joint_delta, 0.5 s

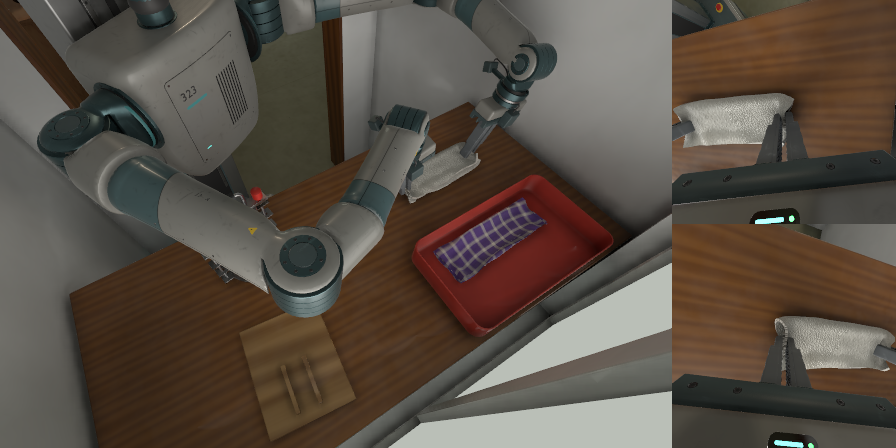R joints 88 6 -93 100 85 -73 123, 514 152 822, 2 24 -97, 47 85 22, 7. L joints 91 50 -97 86 104 -88 6, 616 342 823, -19 -15 -97, 46 86 -22, 7. Torso joints 594. Base. Camera 644 -383 1527, -28 44 -86, 87 49 -3

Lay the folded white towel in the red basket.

R547506538496549457487499 L543490524491519451512498 B500500500
